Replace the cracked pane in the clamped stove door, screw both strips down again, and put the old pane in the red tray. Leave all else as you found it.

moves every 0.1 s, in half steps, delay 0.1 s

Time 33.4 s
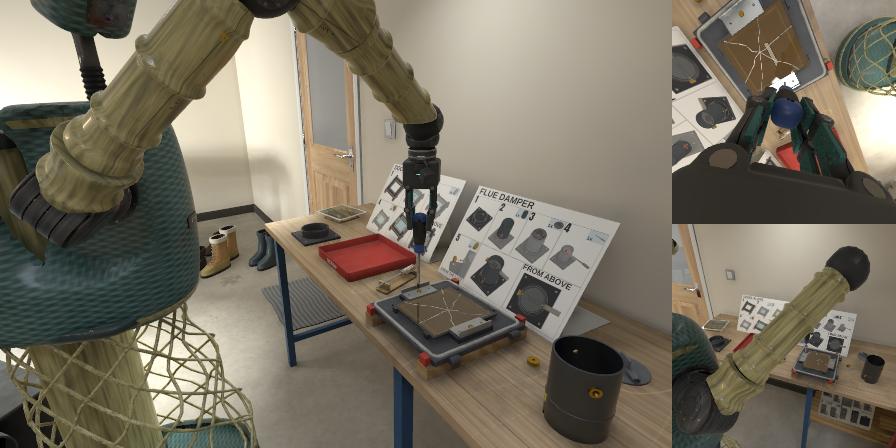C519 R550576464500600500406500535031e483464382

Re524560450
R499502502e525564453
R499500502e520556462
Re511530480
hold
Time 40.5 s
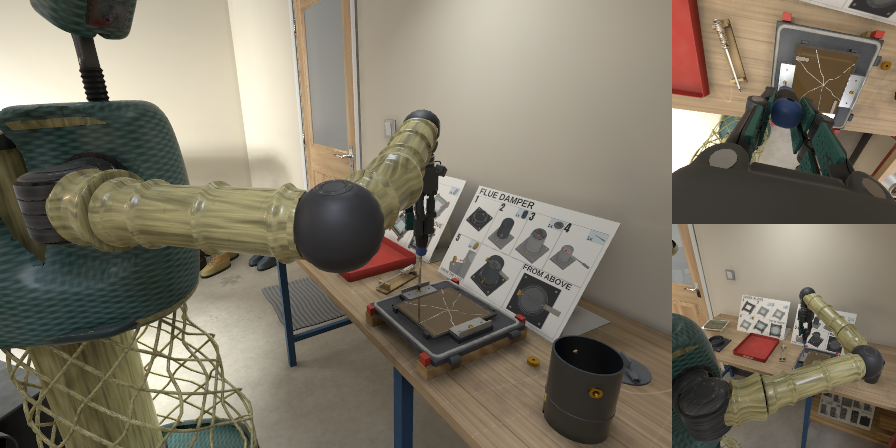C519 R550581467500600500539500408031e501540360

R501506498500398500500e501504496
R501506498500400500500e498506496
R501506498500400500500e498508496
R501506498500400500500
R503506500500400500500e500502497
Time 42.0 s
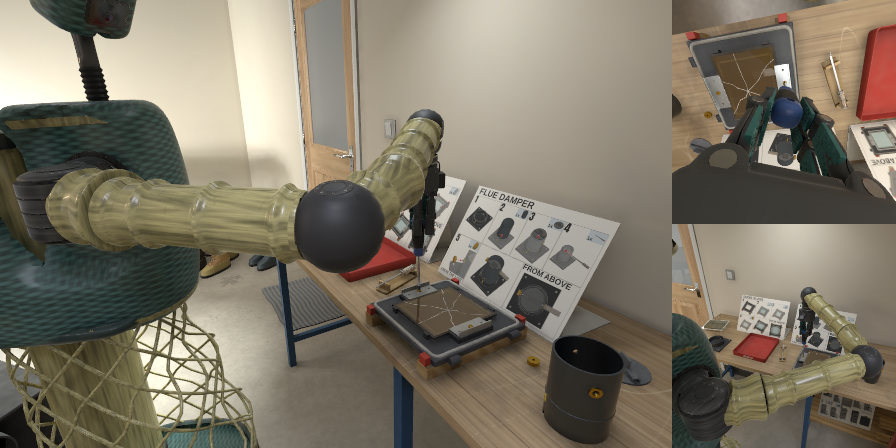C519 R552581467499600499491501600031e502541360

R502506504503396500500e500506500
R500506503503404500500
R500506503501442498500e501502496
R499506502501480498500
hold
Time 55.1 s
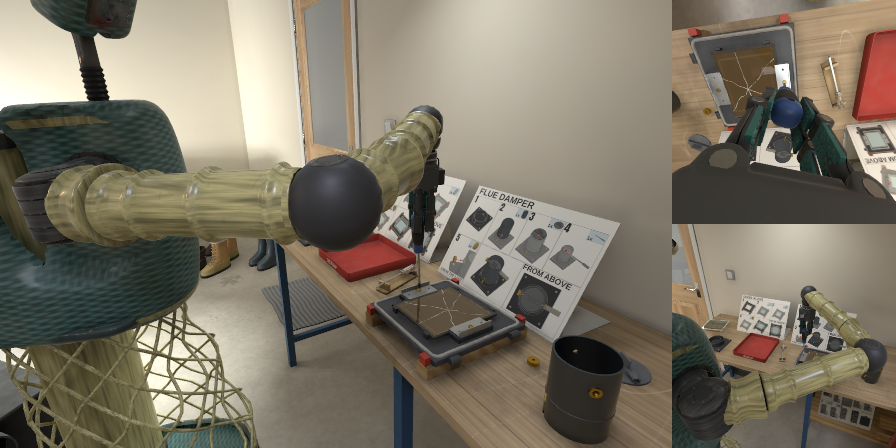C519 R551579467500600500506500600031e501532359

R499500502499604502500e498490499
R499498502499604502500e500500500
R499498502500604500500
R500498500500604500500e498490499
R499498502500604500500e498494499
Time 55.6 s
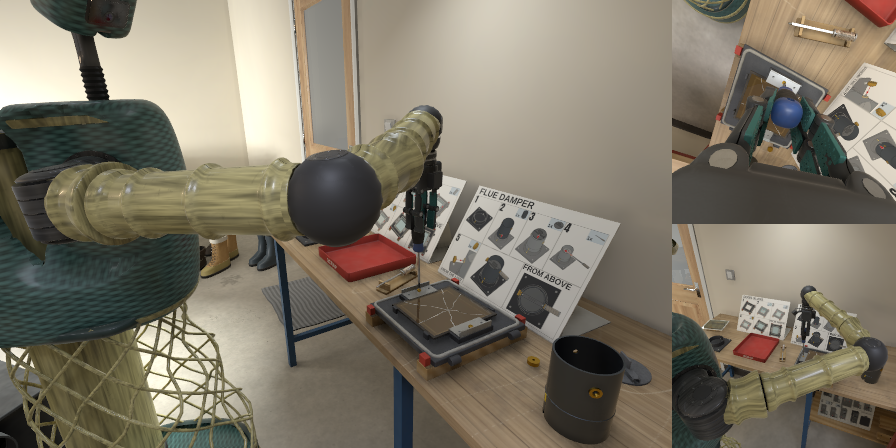C519 R551579467500600500586500550031e501530359

R499500502499604502500e500494503
R499500502499604502500e502496504
R499500502500606500500e500496500
R500498500500606500500e498490499
R500500500500604500500e498492499
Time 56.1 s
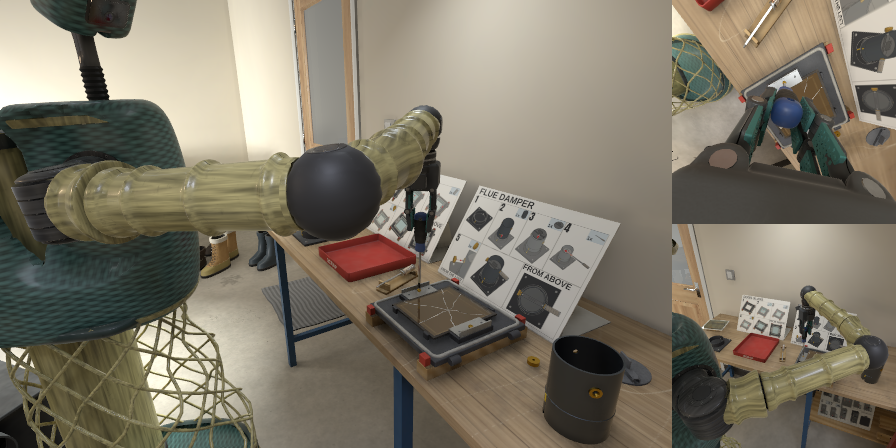C519 R551579467500600500590500456031e500529359

R502498501500604500500e500492503
R500498503499604502500e500492503
R500498503499604502500e500492503
R500500500500604500500e498492499
R500500500500604500500e498492499
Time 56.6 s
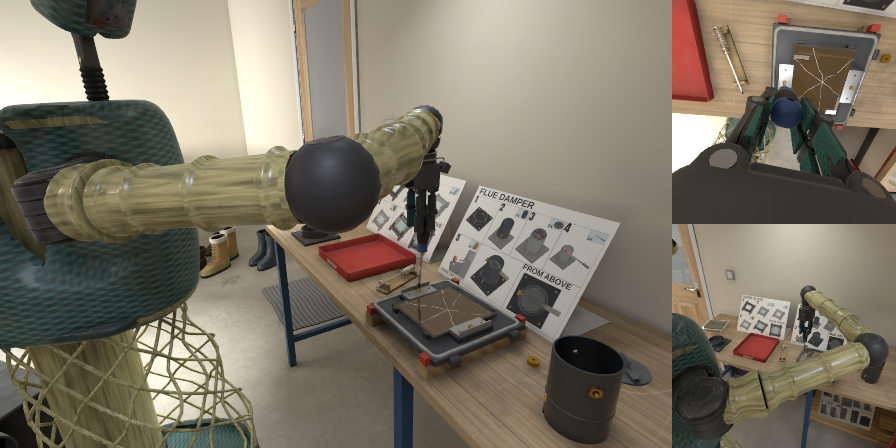C519 R551579467500600500513500401031e500526359

R500498500500604500500e497486497
R500498500500598500500e499486502
R500504500500562500500
R500510500500522500500
R500512500
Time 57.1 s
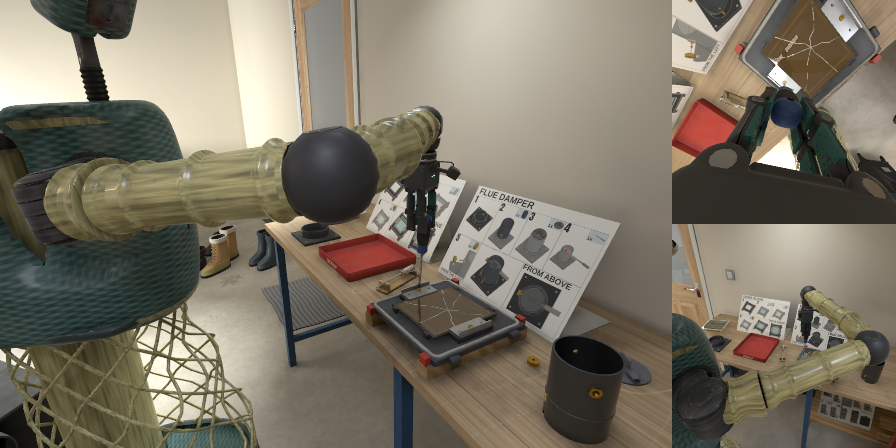C519 R551579467500600500434500425031e500524359

R500510500500492500500
R499506502500456500500e503514503
R499506502500418500500
R499506502500398500500e501516498
R500506500500394500500
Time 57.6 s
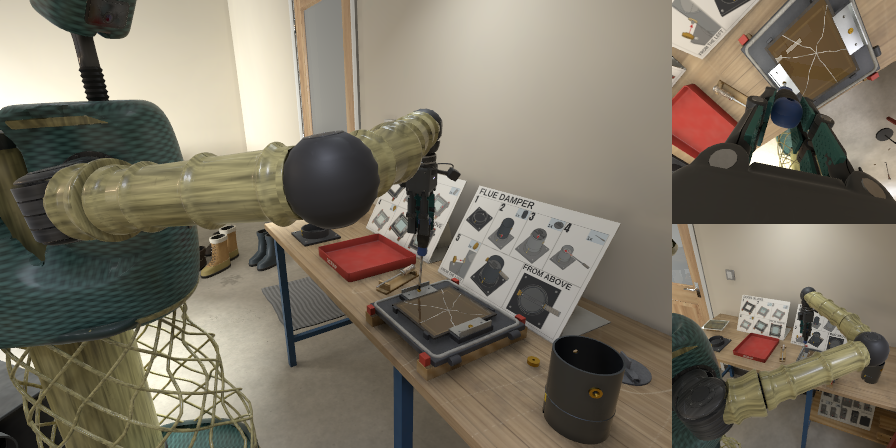C519 R551580467500600500459500409031e500525359

R500506500500394500500e501516498
R500506500500394500500
R498506499500394500500e500510497
R498506499500394500500e500512497
R498506499500392500500e501516498
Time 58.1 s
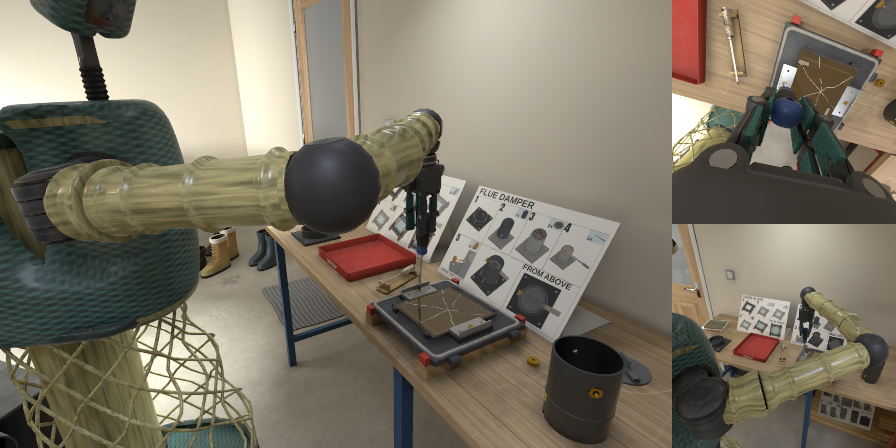C519 R551580467500600500553500415031e500527359

R500506500500392500500
R500506500500394500500e502510501
R500506500500394500500e502514501
R500506500500394500500e502514501
R500506500501394498500
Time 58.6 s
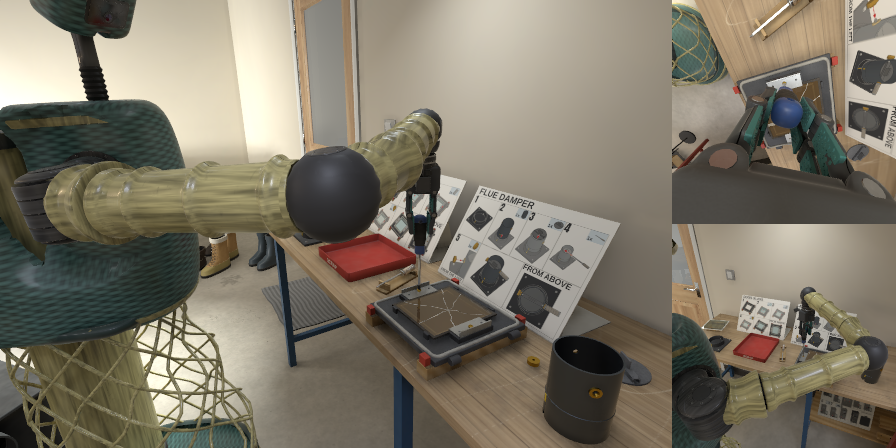C519 R551580467500600500600500497031e501530359

R500504500501394498500e500510497
R500504500501394498500
R500504500500394500500e502510501
R500504500501394498500
R500504500501392498500e500510497
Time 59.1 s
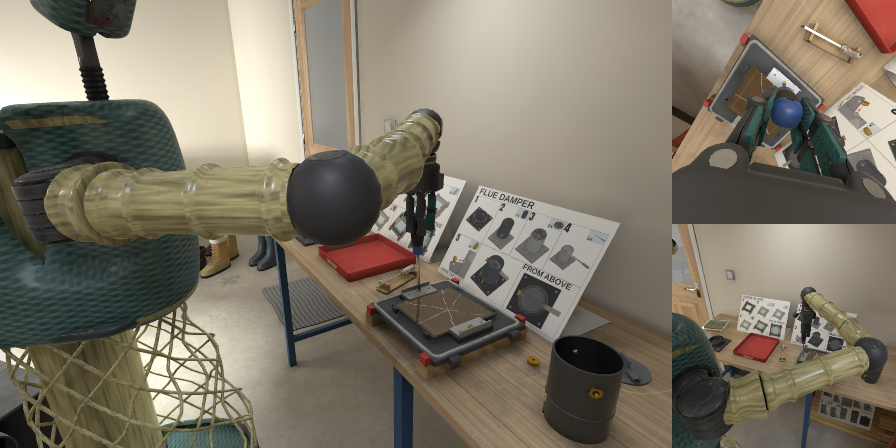C519 R551580467500600500558500581031e501531359

R502504501500392500500e500510500
R502504501500394500500e500508500
R502504501501394498500e502512501
R500504500501394498500
R500504500501402498500e500504500
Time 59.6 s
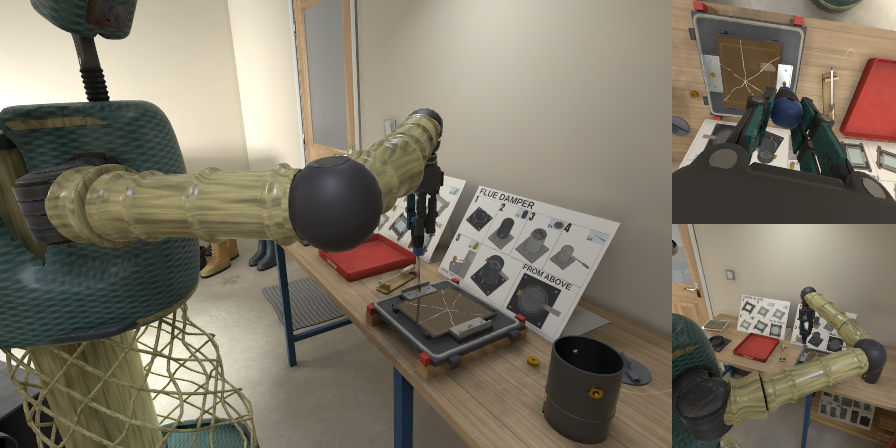C519 R551580467500600500464500593031e501533359

R502504501500438500500
R502504501500476500500
hold
hold
R500496500
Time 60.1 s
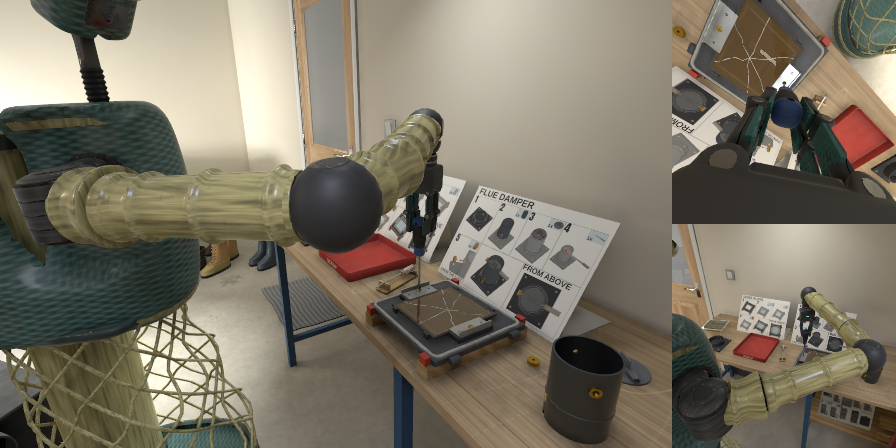C519 R551580467500600500425500566031e501533359

R500486500500508500500
R499486502500544500500e500496500
R497494500500582500500e500496500
R500500500500600500500e500496500
R500500500500604500500e500496500
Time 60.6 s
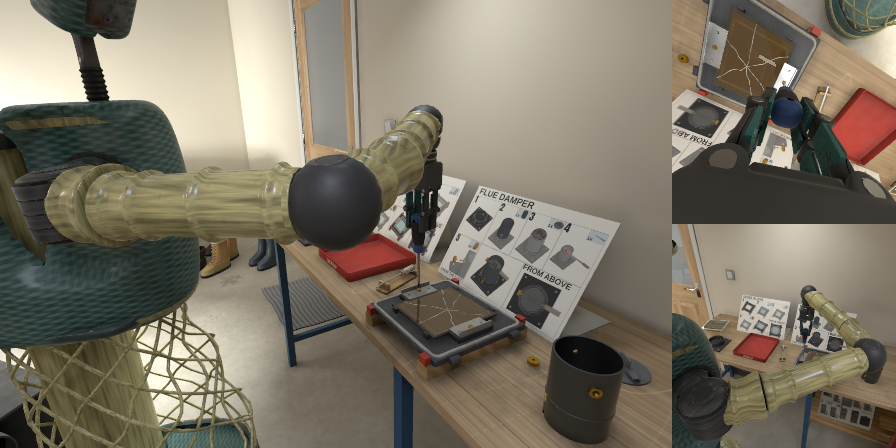C519 R551578467500600500450500587031e501532359

R499498502500604500500e500496500
R497498500498604499500e498492499
R497498500499604502500e498490499
R499498502499604502500e498492499
R502498501500604500500e500496500
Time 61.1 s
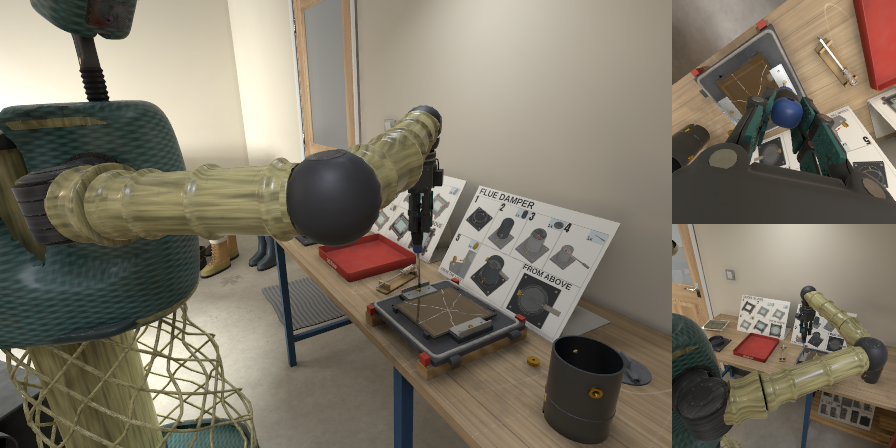C519 R551579467500600500544500590031e501531359

R499500502500604500500
R499498502500604500500e498490499
R499498502500604500500e498494499
R499500502499606502500e498494499
R500500500499606502500e500492503
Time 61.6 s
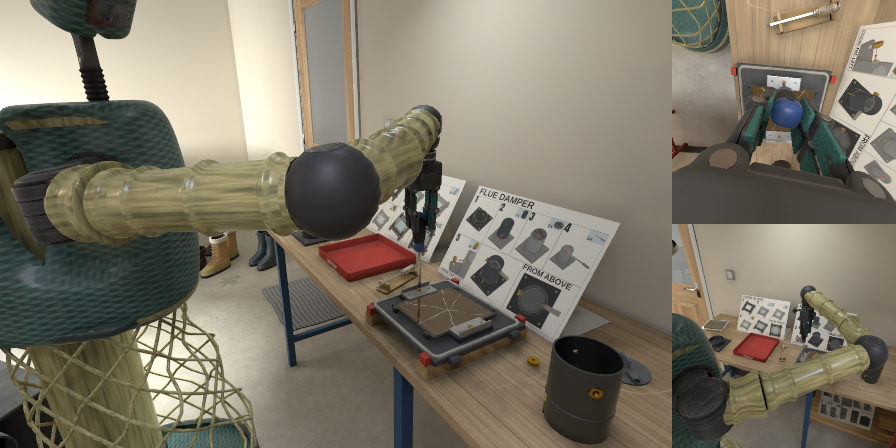C519 R551578467500600500599500514031e500528359

R499498502500604500500e500496500
R499498502500604500500
R500500500500604500500e498490499
R502500501500604500500e500494503
R502500501499604502500e500494503
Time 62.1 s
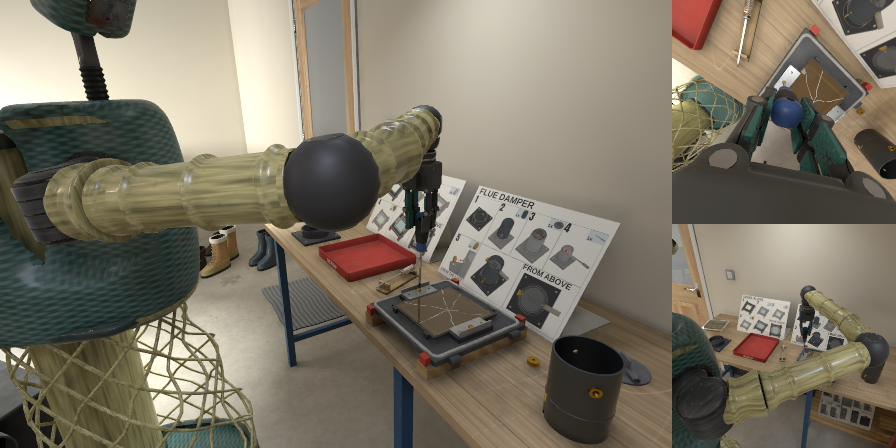C519 R551578467500600500566500425031e500526359

R500498500499604502500e500492503
R499498502500604500500e498492499
R499498502500604500500e497486497
R500498500500604500500e499488502
R500500500500598500500e499488502
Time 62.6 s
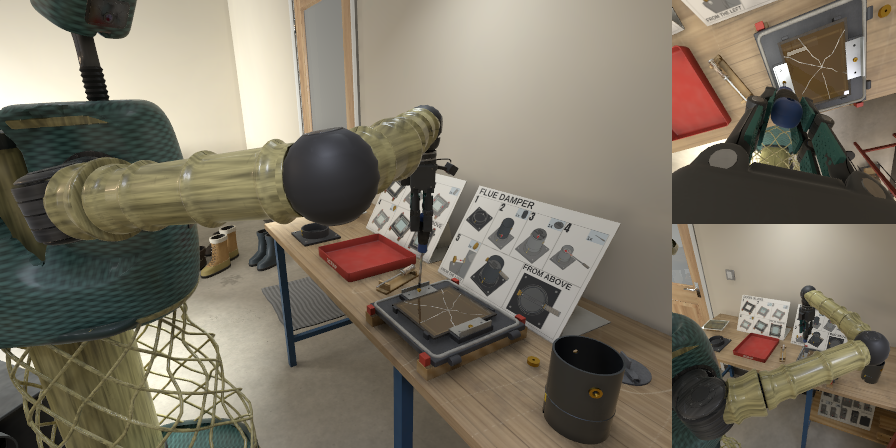C519 R551578467500600500475500403031e500524359

R500506500500562500500
R500510500500522500500
R500512500
R500510500500492500500e501512498
R499506502500456500500e501512498
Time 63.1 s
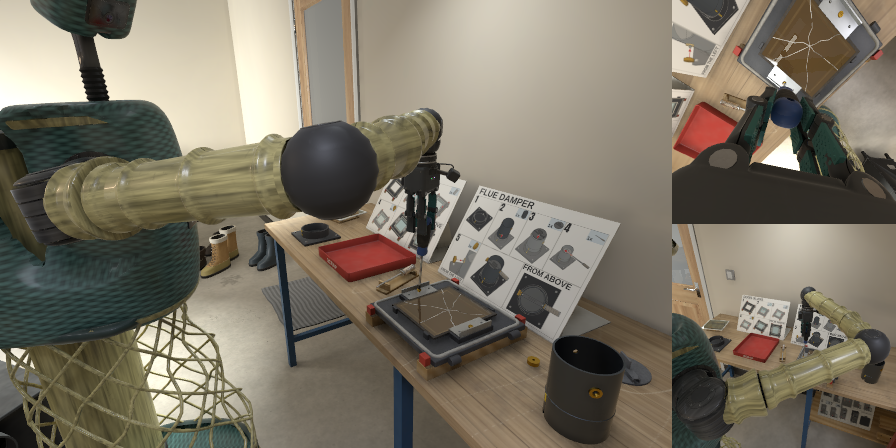C519 R551580467500600500433500425031e500522359

R499506502500418500500e501514498
R500506500500398500500e501514498
R500506500500394500500e501514498
R500506500500394500500e501514498
R500506500500394500500e502510501
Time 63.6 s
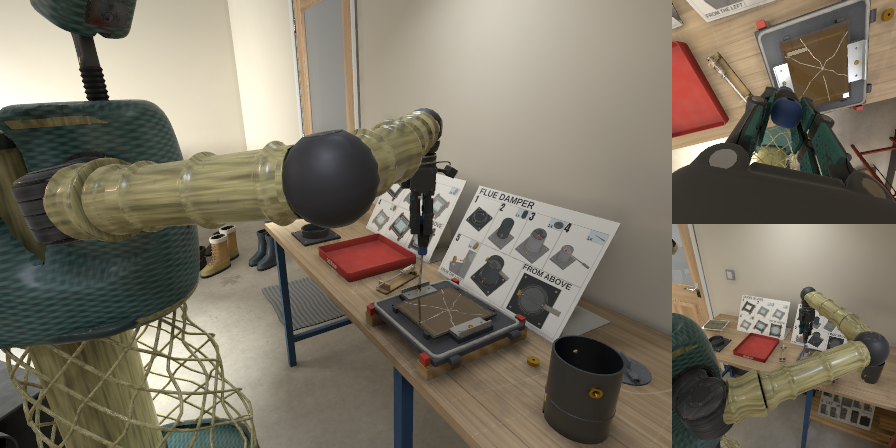C519 R551580467500600500497500400031e500525359

R500506500500394500500e502510501
R497506500500394500500e500510497
R498506499500394500500e500510497
R500506500500394500500e501516498
R500506500500394500500
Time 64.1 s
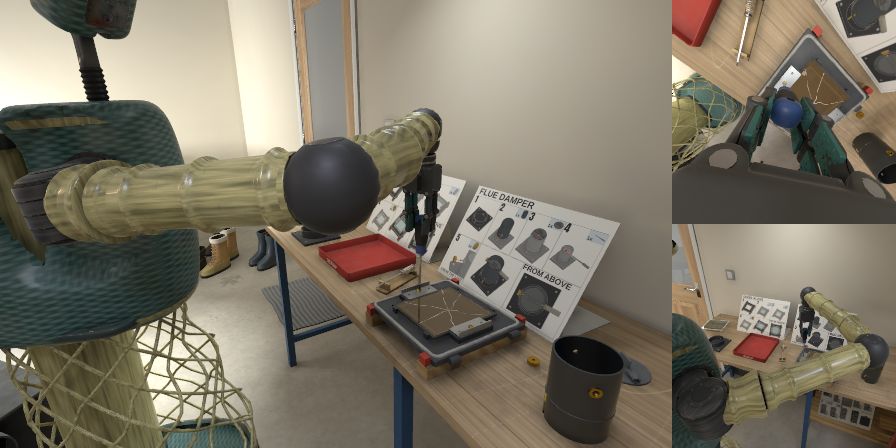C519 R551580467500600500581500442031e500527359

R500506500498392499500e502508501
R500506500498392499500e502514501
R500506500500394500500
R501506498500394500500e500510497
R500506500501394498500
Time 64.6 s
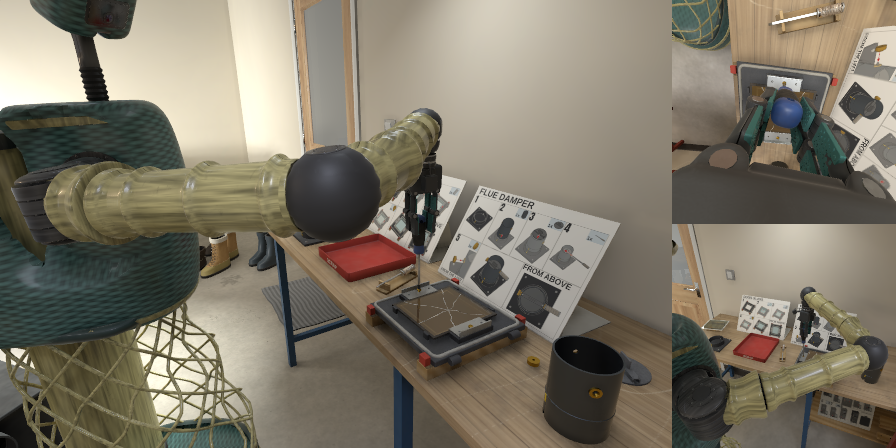C519 R551580467500600500593500536031e500529359

R500506500500394500500e502512501
R502506501500394500500
R502506501500394500500e502512501
R500506500501394498500
R500506500501394498500e500512497
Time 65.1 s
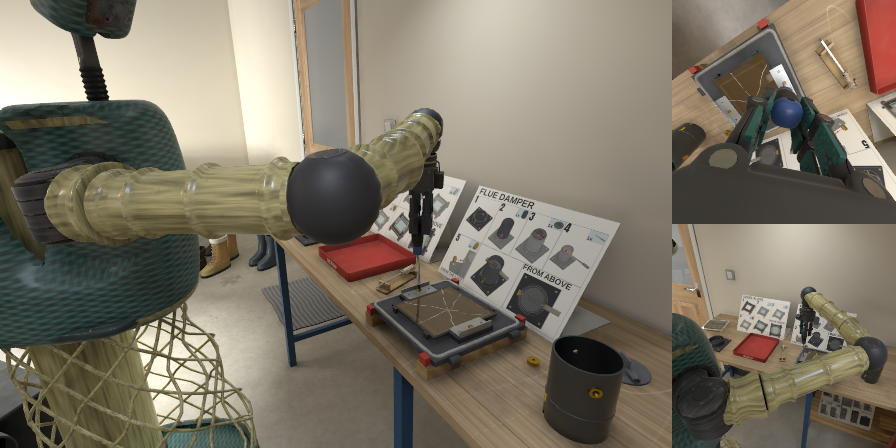C519 R551580467499600500522500597031e501531359

R502506501500394500500e502516501
R502506501500392500500
R502506501500400500500e500504500
R500506500501438498500
R500506500500476500500
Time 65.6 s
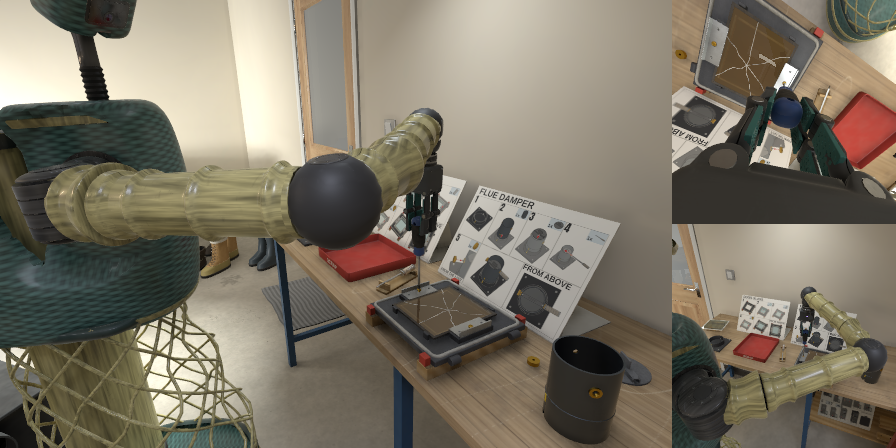C519 R551580467500600500433500574031e501532359

hold
hold
R499496502
R500488500500506500500
R500486500500544500500e500496500
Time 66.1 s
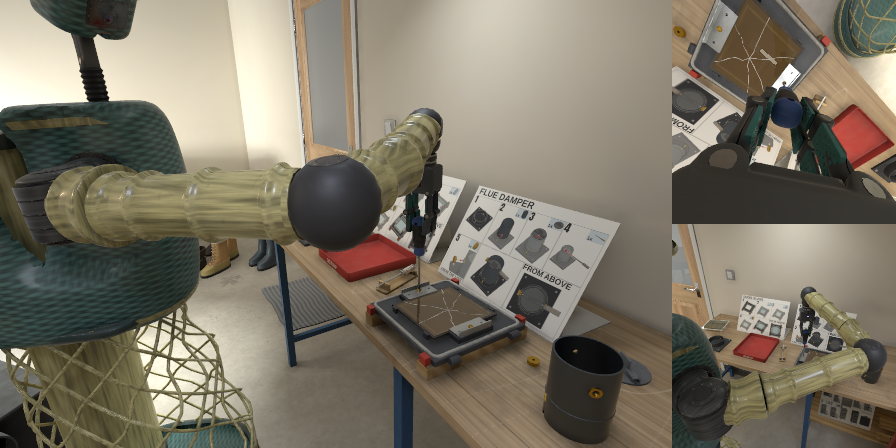C519 R551580467500600500425500567031e501532359

R499492502500582500500e500498500
R499498502500600500500e500496500
R499500502500604500500e500496500
R499500502500604500500
R497500500499604502500e498490499
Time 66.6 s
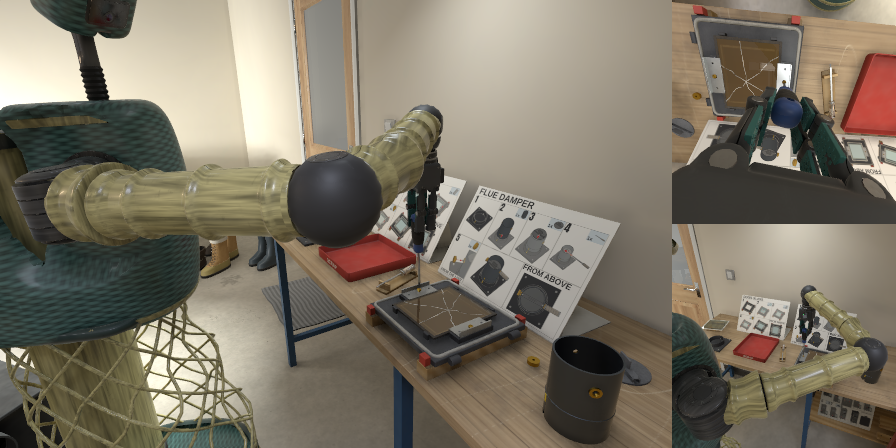C519 R551578467500600500487500599031e501531359

R500498500499604502500e498492499
R500500500500604500500e500498500
R499498502498604499500e498492499
R497498500500604500500e500492503
R499498502499604502500e500492503
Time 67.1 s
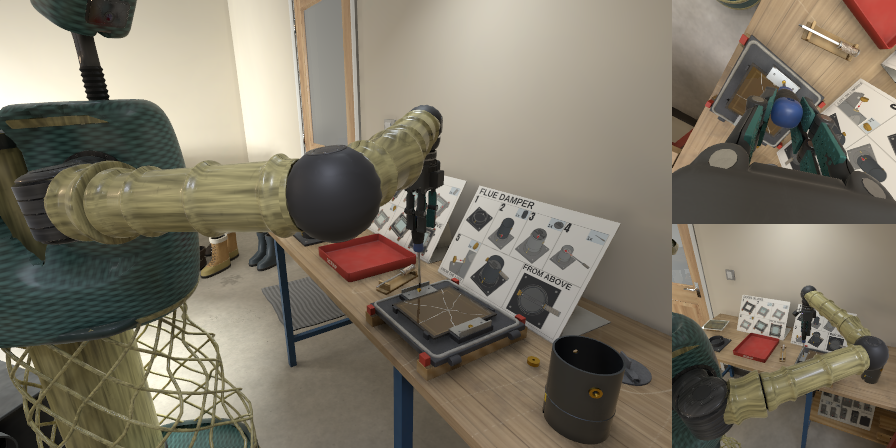C519 R551578467500600500575500566031e500529359

R499498502499606502500e500490503
R499500502500606500500e498490499
R500500500500604500500e498492499
R500498500500604500500e498492499
R500498503500604500500e500492503
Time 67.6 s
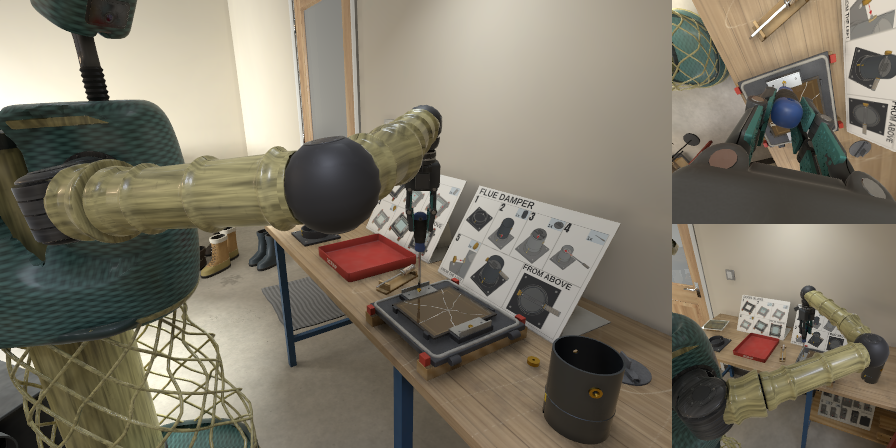C519 R551578467500600500597500474031e500527359

R500500503500604500500e500492503
R499500502500604500500e500492503
R500498500500604500500e500492503
R500498500500604500500
R500500500500604500500e499488502
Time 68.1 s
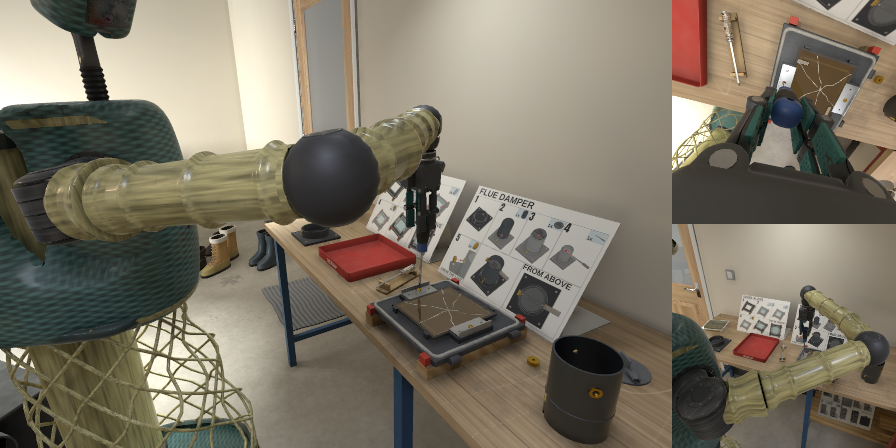C519 R551578467500600500533500405031e500524359

R500498500500604500500e500494503
R500500500500606500500
R500500500500598500500e499488502
R500504500500560500500
R500508500500522500500
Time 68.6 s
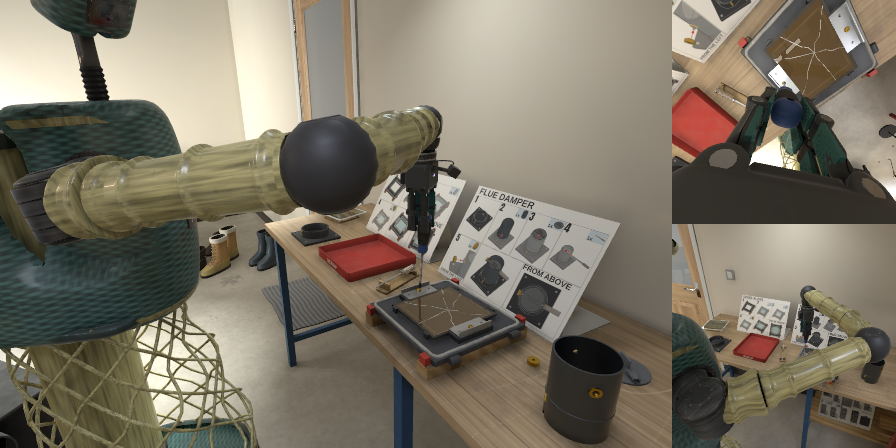C519 R551578467500600500441500419031e500521359

R500510500
R499508502500492500500
R499506502500456500500e501510498
R499506502500418500500e503518500
R500506500500398500500
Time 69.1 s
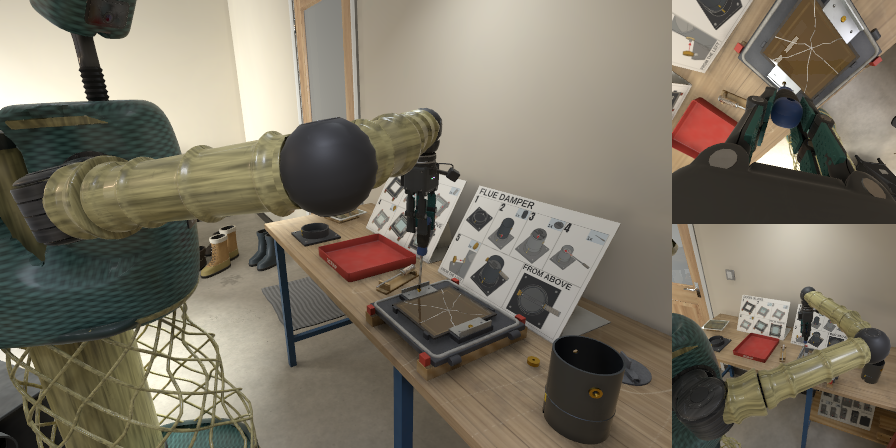C519 R551580467500600500444500417031e500522359

R500506500500394500500e501514498
R500506500500394500500
R500506500500394500500e501514498
R500506500500394500500e501516498
R498506499500392500500e501516498
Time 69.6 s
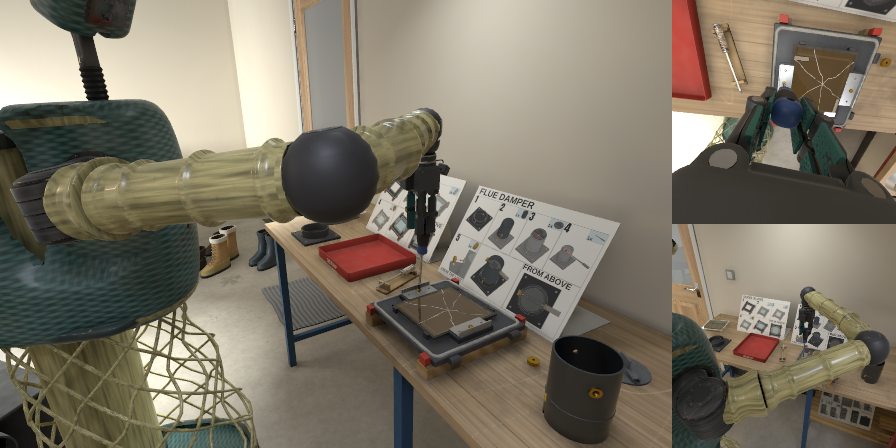C519 R551580467500600500535500406031e500524359

R498506499500392500500e501514498
R500506500500394500500e502510501
R500506500500394500500e502510501
R500506500498394499500e502512501
R500506500498394499500
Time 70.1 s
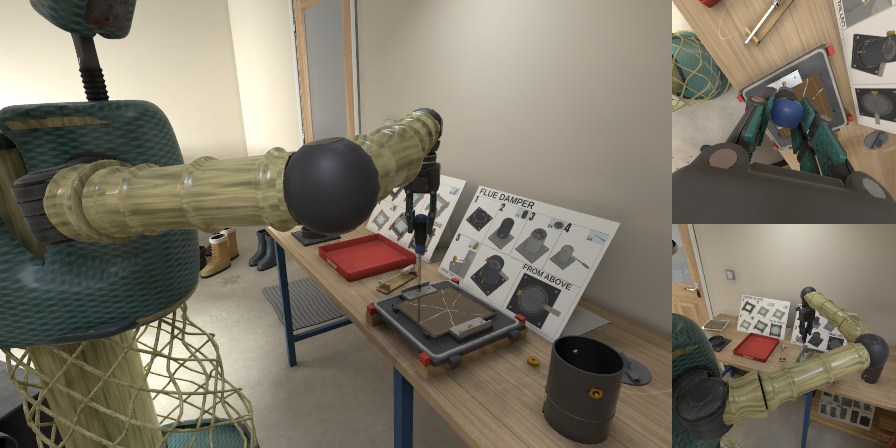C519 R551580467500600501598500478031e500527359

R500504500500394500500e502510501
R500504500500394500500e501516498
R500504500500394500500
R500504500501394498500e502510501
R500504500501392498500
